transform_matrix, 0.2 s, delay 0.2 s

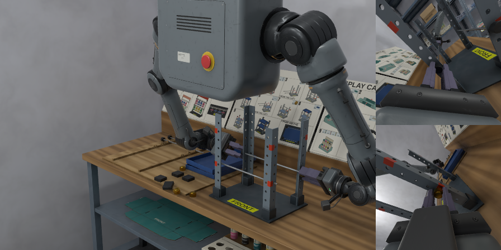R 371 -15 127, -4 100 0, 64 2 -76, 23. L 362 270 127, 3 -100 0, -64 -2 -77, 19. Base. Camera -888 -966 754, 60 75 -28, 78 -63 -1
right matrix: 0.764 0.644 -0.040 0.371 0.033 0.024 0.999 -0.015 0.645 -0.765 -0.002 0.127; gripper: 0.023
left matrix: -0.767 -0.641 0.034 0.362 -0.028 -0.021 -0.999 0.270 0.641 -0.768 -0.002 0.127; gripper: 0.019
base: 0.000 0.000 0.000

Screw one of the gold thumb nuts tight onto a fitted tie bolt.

right matrix: 0.763 0.645 -0.042 0.371 0.035 0.023 0.999 -0.013 0.645 -0.764 -0.005 0.127; gripper: 0.038
left matrix: -0.769 -0.638 0.033 0.362 -0.025 -0.022 -0.999 0.268 0.639 -0.770 0.001 0.128; gripper: 0.000
